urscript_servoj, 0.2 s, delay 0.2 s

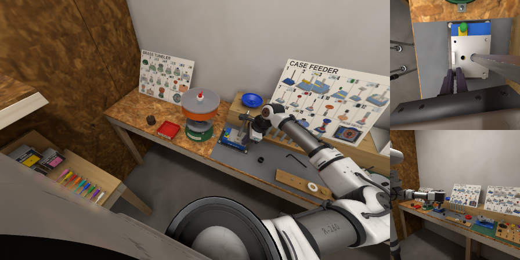R joints 62 84 -96 101 95 -78 -59, 729 -49 69, -3 23 -97, 99 12 0, 8. Torso joints 661. Base. Camera 242 29 666, 60 24 -77, 37 -93 0
servoj([1.0904, 1.4723, -1.6760, 1.7683, 1.6546, -1.3646, -1.0360])
rq_move(237)
set_torso([0.661])
set_base([0.000, 0.000, 0.0000])

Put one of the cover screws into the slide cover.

servoj([1.0880, 1.4583, -1.6875, 1.7591, 1.6405, -1.3568, -1.0420])
rq_move(241)
